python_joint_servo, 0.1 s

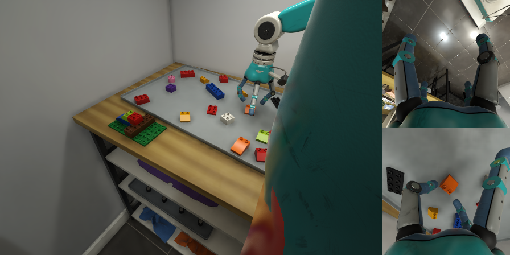R joints -21 74 -7 90 75 -63 -18, 227 -630 51, 0 0 -100, 97 23 0, 46, tips 0 -29 123, 95 0 110, 0 30 123, -95 0 110. L joints -55 49 40 137 -113 93 -88, 98 518 186, 0 0 -100, 0 -100 0, 126, tips 0 73 123, 73 0 123, 0 -73 123, -73 0 123. Torso joints 590. Base. Head -58 40. Camera 119 -72 374, 41 -65 -64, -85 -53 0
right.servo_j([-0.364, 1.298, -0.130, 1.566, 1.304, -1.096, -0.310])
right.gripper.move(0.046)
right.move_thumb(0.000, -0.029, 0.123)
right.move_index(0.095, 0.000, 0.110)
right.move_middle(0.000, 0.030, 0.123)
right.move_ring(-0.095, 0.000, 0.110)
left.servo_j([-0.955, 0.863, 0.702, 2.398, -1.973, 1.630, -1.527])
left.gripper.move(0.126)
left.move_thumb(0.000, 0.073, 0.123)
left.move_index(0.073, 0.000, 0.123)
left.move_middle(0.000, -0.073, 0.123)
left.move_ring(-0.073, 0.000, 0.123)
torso.move(0.590)
base.move(0.000, 0.000, 0.000)
head.move(-1.011, 0.697)

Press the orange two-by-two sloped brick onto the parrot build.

right.servo_j([-0.334, 1.256, -0.169, 1.527, 1.266, -1.075, -0.319])
right.move_index(0.096, 0.000, 0.109)
right.move_middle(0.000, 0.029, 0.122)
right.move_ring(-0.096, 0.000, 0.109)
left.servo_j([-0.957, 0.862, 0.702, 2.398, -1.973, 1.629, -1.529])
